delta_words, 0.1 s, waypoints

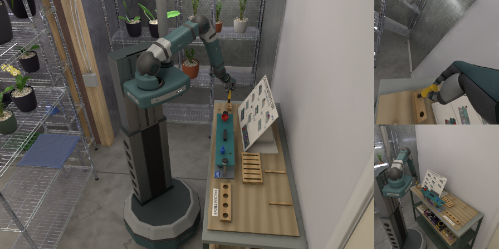R 249 1110 1691, 2 100 1, 78 -2 62, 7, tips 15 30 125, 16 61 126, 6 44 65. Base. Camera 1236, -2 63 77, 100 3 0

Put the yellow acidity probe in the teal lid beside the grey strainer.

R up 39 away 1 tipaway 0 close 7t501509498i502491498m500500500
